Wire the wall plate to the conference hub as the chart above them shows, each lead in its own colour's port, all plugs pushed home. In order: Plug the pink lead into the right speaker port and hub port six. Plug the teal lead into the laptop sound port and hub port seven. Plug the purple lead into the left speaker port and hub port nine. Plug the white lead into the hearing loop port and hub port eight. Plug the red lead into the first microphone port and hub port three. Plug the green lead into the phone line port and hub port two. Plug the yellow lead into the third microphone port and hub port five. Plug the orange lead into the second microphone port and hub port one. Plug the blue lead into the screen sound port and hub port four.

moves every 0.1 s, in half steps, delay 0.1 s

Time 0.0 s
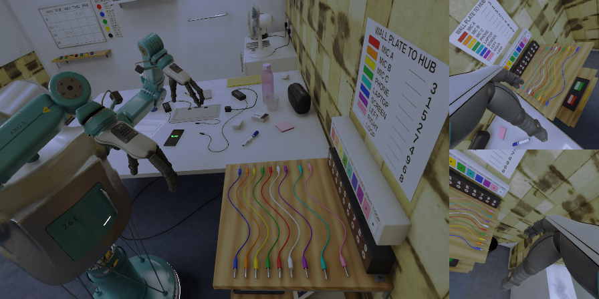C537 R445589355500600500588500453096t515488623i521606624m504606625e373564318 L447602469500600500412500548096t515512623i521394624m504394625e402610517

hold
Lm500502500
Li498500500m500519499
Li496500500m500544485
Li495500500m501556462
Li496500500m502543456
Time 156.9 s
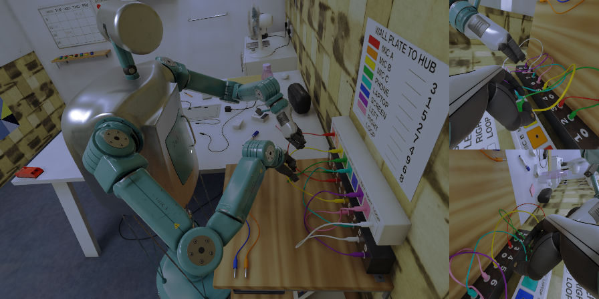C537 R534647403563576487507512599007t518531606i518564608m506543574e465622328 L546639434564576504509488599007t517469606i518437608m506457574e487621514

B476480501
B466472502
B463469501
B466472501
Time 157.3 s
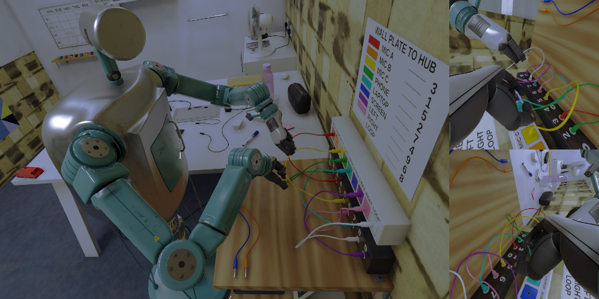C537 R522647395563576487506512599007t518531606i518564608m506543574e456622322 L534639426564576504509488599007t517469606i518437608m506457574e477621507

B475480501
B488490501
hold
R505502503
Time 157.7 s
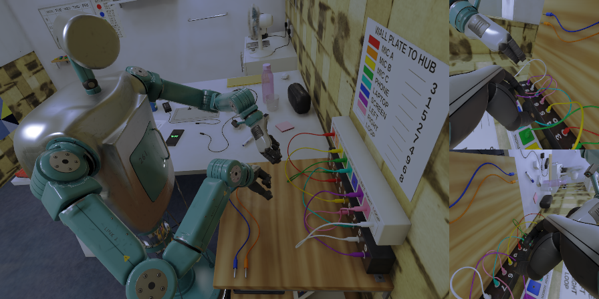C537 R512647388563576487506511599007t518531606i518564608m506543574e444622314 L524639419565576504508488599007t517469606i518437608m506457574e465621499

hold
hold
hold
hold
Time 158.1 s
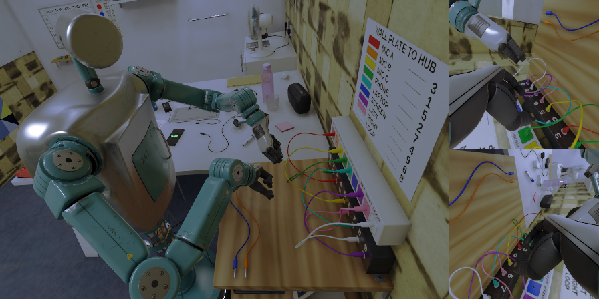C537 R513647389563576487506512599007t518531606i518564608m506543574e445622314 L525639419565576504508488599007t517469606i518437608m506457574e466621499

R487500486500502500500 L490504513498492499500
R470500467500506500500 L477506529497484501500
R453502444500514500500 L464510549496474500500
R440506430498520499500 L455518564494464499500
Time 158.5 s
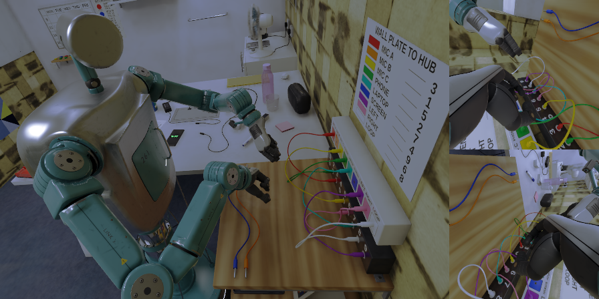C537 R509647384563576485509512599007t518531606i518564608m506543574e442622311 L522640424564576508500489599007t517469606i518437608m506457574e463622502

R433516424498534499500 L446526573494456499500
R433526424498548499500 L441528577494450499500
R445534438497556501500 L444532576495448497500
R461538455497558501500 L451536571497446496500
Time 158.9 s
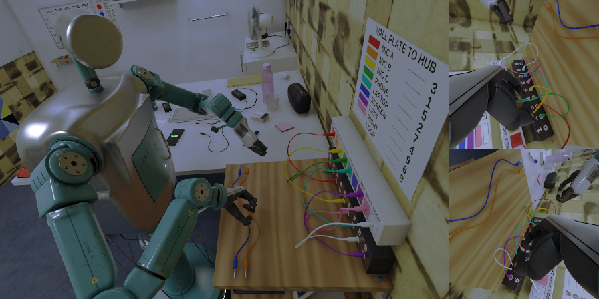C537 R494651367556576468537512592007t518531606i518564608m506543574e426622300 L510645440559577525468495594007t517469606i518437608m506457574e451629512

R475542470496558500500 L458542564501446498500
R484542480496558500500 L462546552502446501500
R491544488497560501500 L468550542503446502500
R496544491497560501500 L476554535505446503500
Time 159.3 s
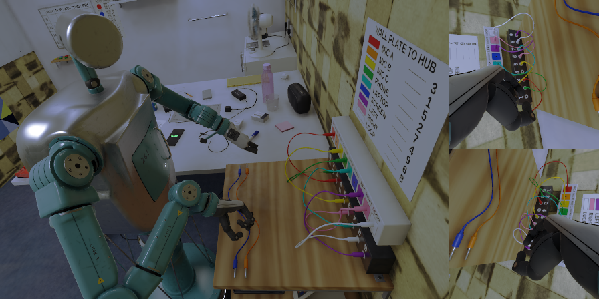C537 R489660360537575446572514568007t518531606i518564608m506543574e421632306 L501654454546576545434495575007t517469606i518437608m506457574e439636515

R497546494496558503500 L484558528507448504500
R497546494496558503500 L491562520508448507500
R498548495497558501500 L491564516507448508500
R499550493497556501500 L492568514507450508500
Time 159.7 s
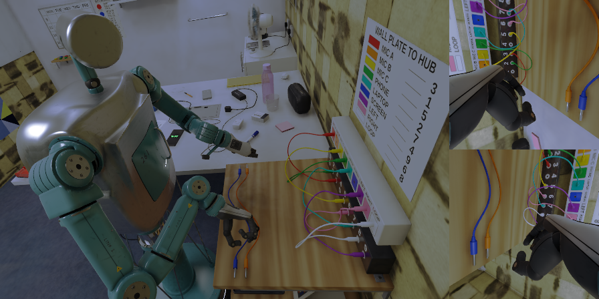C537 R487670358509574434594516531007t518531606i518564608m506543574e422642320 L497667460521575562410490543007t517469606i518437608m506457574e435644505

R499552493496552503500 L495568513505454507500
R499552493499546502500 L496564511504462509500
R498546495500532500500 L496554507502476505500
R499540497500518500500 L498540503501488503500
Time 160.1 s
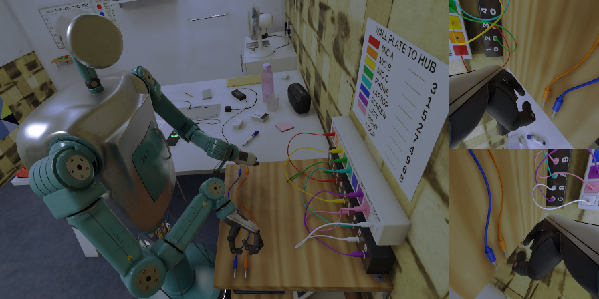C537 R486681357484573434598517495007t518531606i518564608m506543574e423647333 L494681463496573568402483513007t517469606i518437608m506457574e433648494

R500524500 L499522502500496500500
R500508500
hold
L500500500
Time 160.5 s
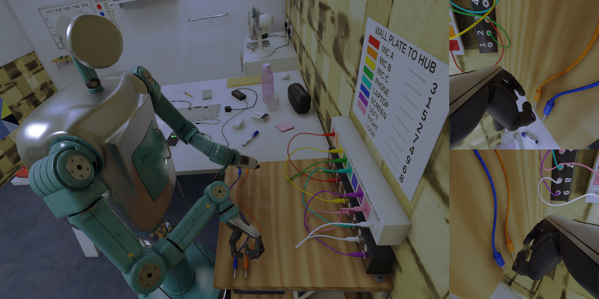C537 R485685356480573435598517490007t518531606i518564608m506543574e423648336 L494685463494573568402483510007t517469606i518437608m506457574e432649492

R500502500e505496496 L500502500
R500512500 L500512500
R500522500500498500500 L499524502500498500500
R499528502 L499528502
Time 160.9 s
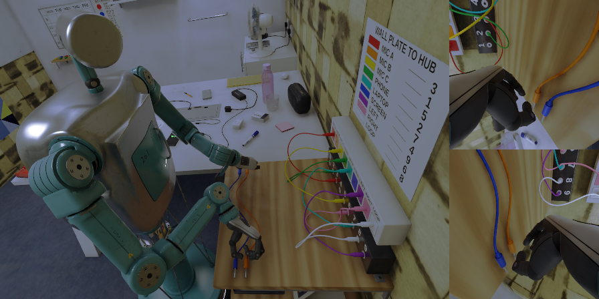C537 R485687356480573435598517490007t518531606i518564608m506543574e423648335 L494687463494573568402482510007t517469606i518437608m506457574e432649492

R500526500 L500526500
R500520500 L500520500
R500514500 L501514498
R509508500498500492500 L511508497498500492500
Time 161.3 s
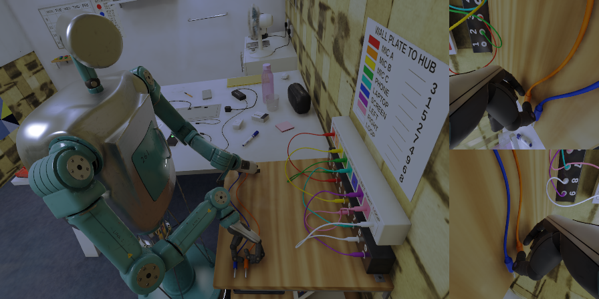C537 R485691356481573435598517491007t518531606i518564608m506543574e422649336 L494692464493573568402483509007t517469606i518437608m506457574e430650492

R519504499498500483500 L520504497498500483500
R523504497497500480500 L523504499497500480500
R520504497499500481500 L521504500499500481500
R512504500500498488500 L512506500500500488500
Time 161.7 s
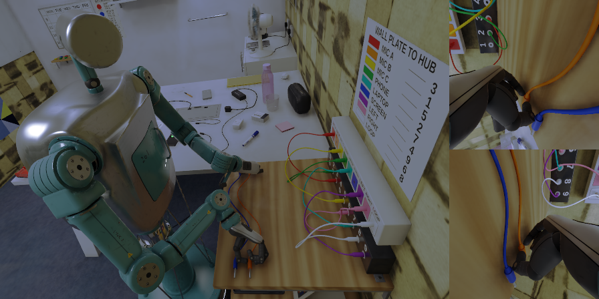C537 R489693356488574434599508491007t518531606i518564608m506543574e422649336 L498692463500574567401492509007t517469606i518437608m506457574e430650492

R504504500i500499500 Lt501500500
L501504498
hold
R500504500
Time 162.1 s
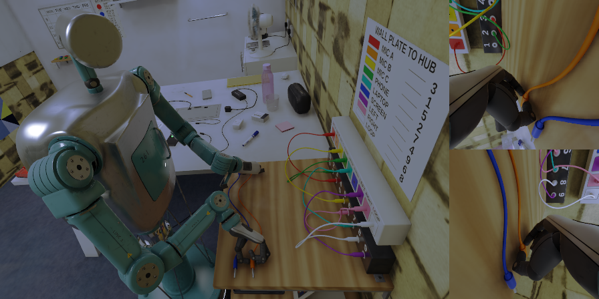C537 R490693356492574433600502491007t518531606i518563608m506543574e421649336 L499693463504574567400498509007t518469606i518438607m506457574e430650492

Rt500504500i501495500 Lt500495500i500504500
hold
Rt500504500 Li500504500
Rt500503500i500495500 Lt500499500
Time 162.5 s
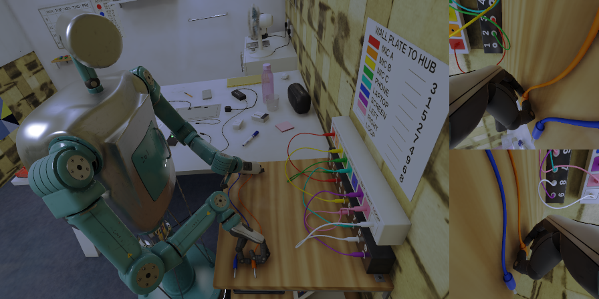C537 R491693356493574433600502491003t518534606i518560608m506543574e421649336 L500693463504574567400498509002t517466606i518440608m506457574e430650492

Rt500499499i500499499 Lt500500499i500502499
Rt501502498i501496498m500500498 Lt501497497i501506497m500500497
Rt501505497i501493496m500500497 Lt501494496i501508496
Rt501507497m500500497 Lm500500497
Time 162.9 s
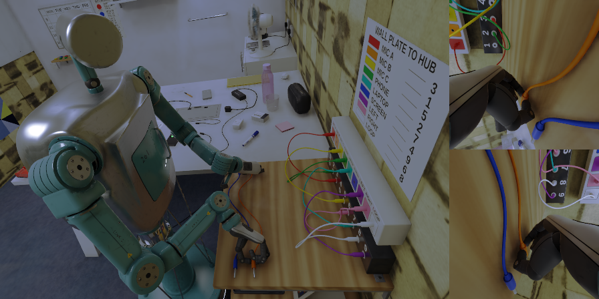C537 R491693356493574433600502491002t518534605i518559607m506543573e421649336 L500693463504574567400498509001t518465605i518441607m506457573e430650491

Rt500507497i501492497m500500497 Lt500493497i501508497m500500497
Rm500500497 Lm500500497
Rm500500497 Lm500500497
Rm500500497 Lm500500497
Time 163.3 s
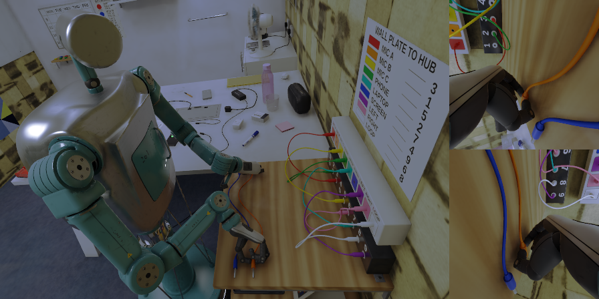C537 R491693356493574433600502491001t518535606i518559607m506544569e421649336 L500693463504574567400498509001t518465606i518441607m507456569e430650491

Rm500500497
R498494499 L497494501t501492497m500500497
R497476501m500500497 L497478501499502502500e508496511
R499452506500490500500t500506497m500500497 L498456495500512500500t501494497m500500497
R499434518501474503500t500503499i501495498 L497436485501524503500t500496498i501505497m500499498
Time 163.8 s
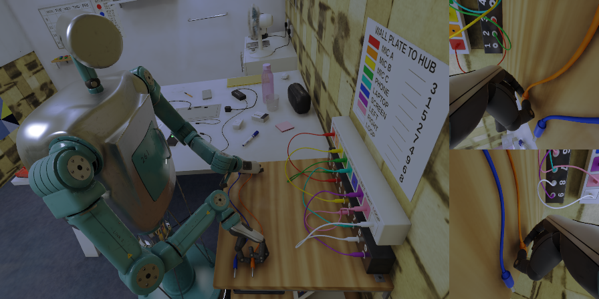C537 R490692356492574433600503491001t518535606i518558608m506544566e421649336 L499692463504575566400497509001t518465606i518441608m507456566e430650492

R503424531501458503500t500502499i501496498m500501498e513482464 L496430475501538503500t500497499i501504498
R511422543501450503500 L500430468501548503500
R521420548500448504500t500504498i501496497 L505432466500552504500t500496498i501505497
R531416551500450504500i501495497 L512428466500552504500t500495498i501506497
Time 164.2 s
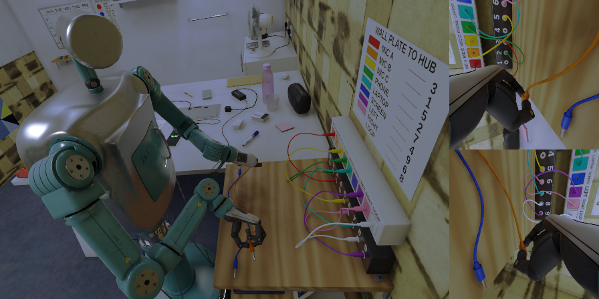C537 R492675362510575434598504519002t518534606i519558608m506544563e424646329 L499677458520575563406496535002t518465606i518441608m507456563e432647499

R535414552500452504500t501506498i501494497 L516426468500552504500t500494497
R537416553501454503500t501506497i501493496 L520426468501552503500t500493497i501507496e543462533
R541420555501454503500t501507497 L522432469501552503500i502508495
R542426556500450504500t500508496i501492495 L522444469503552504500t501492496
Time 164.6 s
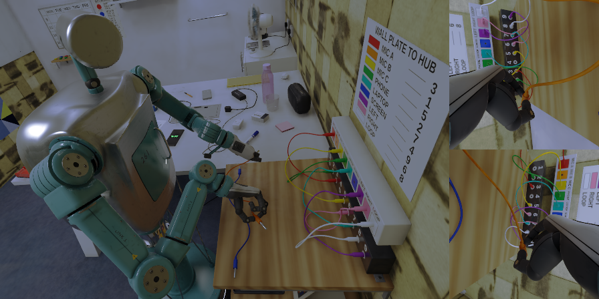C537 R500657374530575441585507553002t518534606i518558608m506545563e434640328 L503661450541575551427493568002t518465606i518441608m507456563e440641506

R543436558500446504500i502491495 L523456471503554504500i502509495
R544450557501446503500 L522464473500554504500
R544464557499444502500 L521474475500552504500
R543474554498444503500 L519484474501552503500
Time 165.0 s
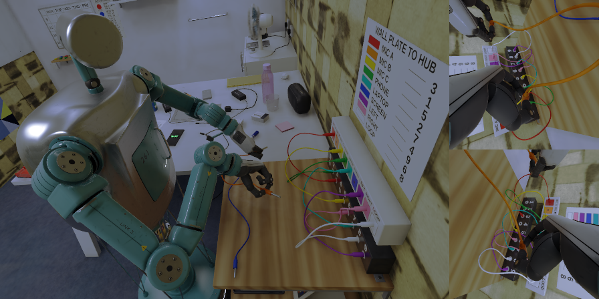C537 R510644387548576456559509581002t518534606i519558608m506545563e445632329 L508651443556576533459490591002t518465606i519442608m507456563e447632512

R541484550498446503500 L521492475502552501500
R538492546499450502500 L520496477502548501500
R531498538499458502500 L514498483501540503500
R522500526499470502500 L510500487501528503500
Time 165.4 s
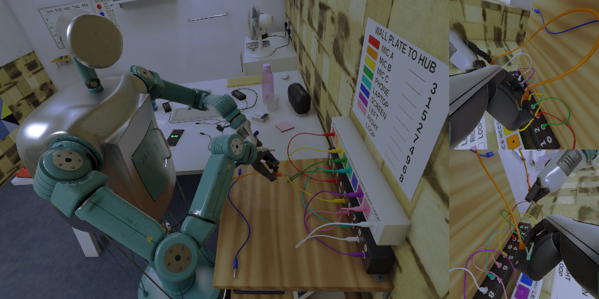C537 R519640398560576476523512597002t518534606i519558608m506545563e452625330 L513648437564576512495489599002t518465606i519442608m507456563e452624516

R512502516500482500500 L507500492502516501500t501493497i501508496m500499499
R505500507t501507497i501492496 Lt500496498i500505497
Rt500505498i500495497 L500500500500502500500t500497499i500504498
Rt500504499i500496498 Lm500500501
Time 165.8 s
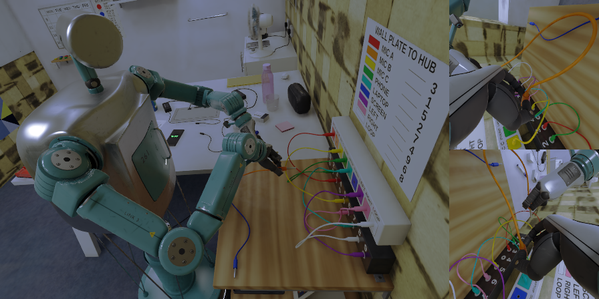C537 R522640403563576485508512599002t518534606i519558608m506545563e455623331 L515648435564577504509488599002t518465606i519442608m507455562e454622517

L500502500
Rm500500501
hold
hold
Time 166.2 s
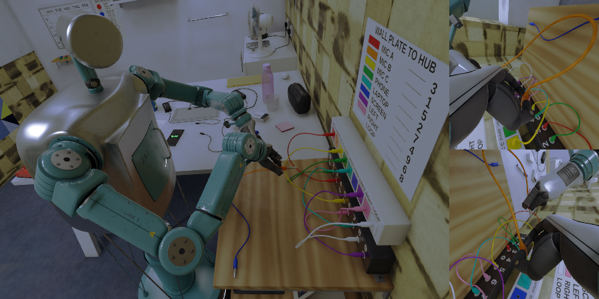C537 R522640403563576485508512599002t517534606i518558608m506545563e455623331 L515648434564577503509488599002t518466606i518442608m506455563e454622517

hold
B502501500
B509507500
B520516499
B531525498
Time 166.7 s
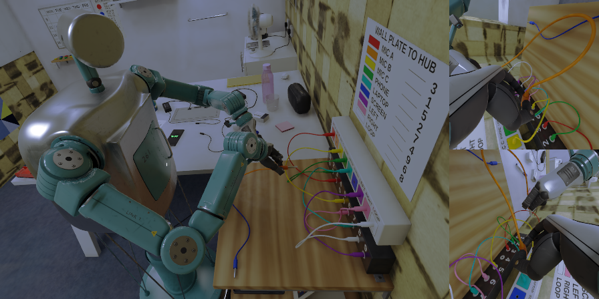C537 R524639404563576486508512599002t517534606i518558608m506545564e456623332 L517648436564576503509488599002t518466606i518442608m506455563e456622518

B537530498
B537530499
B530524499
B518514499
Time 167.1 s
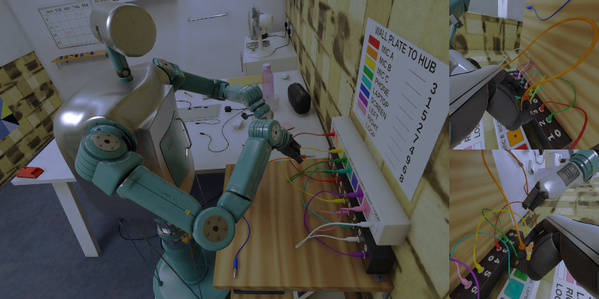C537 R542640415563576485509512599002t517534606i518558608m506545564e471623343 L534649447564577503510488599002t518466606i518442608m506455563e472622528

hold
hold
hold
hold
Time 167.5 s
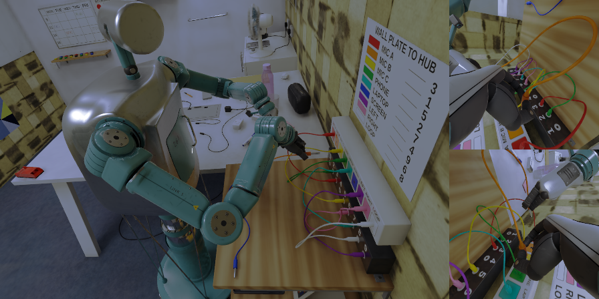C537 R544639416563576485509512599002t517534606i518558608m506545564e476623346 L536648448564577503510488599002t518466606i518442608m506455563e477622531

hold
hold
hold
R506502510 L510514503
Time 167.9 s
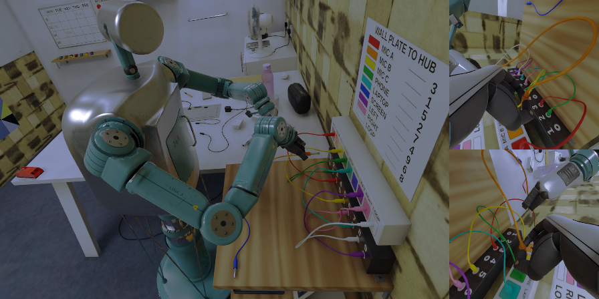C537 R544640417563576485509512599002t517534606i518558608m506545564e476623345 L537648448564577503510488599002t518466606i518442608m506455563e477622531

R515506522 L524532506
R524512536 L537552507
R529514546 L545564509
R536516554500498500500 L551572510
